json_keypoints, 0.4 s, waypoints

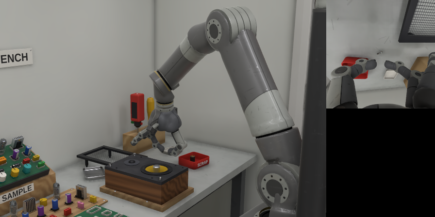R 617 -195 849, 14 -20 -97, 99 13 12, 18, tips 0 -22 158, 30 124 157, 0 20 160, -30 124 158. Base. Camera -342 869 1341, 66 -72 -23, -74 -68 1
{"arm": {"points": [600.2, -170.6, 965.3, 598.2, -197.1, 846.6, 636.0, -192.2, 851.1], "thumb": [0.0, -21.9, 157.9], "index": [30.3, 124.4, 156.9], "middle": [0.0, 19.8, 160.1], "ring": [-30.3, 123.6, 158.1]}, "base": [0.0, 0.0, 0.000]}

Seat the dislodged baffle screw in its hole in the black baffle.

{"arm": {"points": [623.9, -147.5, 955.3, 603.7, -185.1, 841.5, 639.1, -199.2, 846.4], "thumb": [0.0, -22.3, 158.4], "index": [30.3, 124.9, 156.4], "middle": [0.0, 19.7, 160.4], "ring": [-30.3, 124.7, 157.3]}, "base": [0.1, 0.0, 0.001]}
